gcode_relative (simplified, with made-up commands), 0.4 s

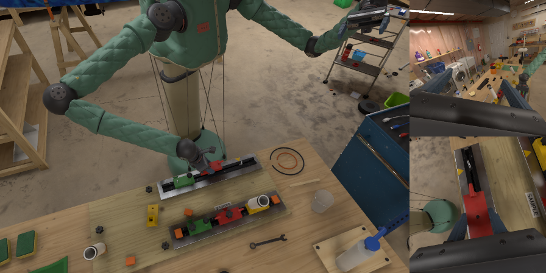R 586 -398 102, 19 47 -86, 92 -39 -1, 46. L 814 68 681, 26 -96 -7, -88 -21 -42, 110. Base. Camera 1076 -865 1124, -48 43 -76, 67 74 -1

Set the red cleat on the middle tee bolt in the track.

T1 G91 G1 X0.0 Y1.6 Z-8.8 A0.0 B0.0 C0.0 S35.4
T2 G91 G1 X-0.9 Y-0.7 Z0.5
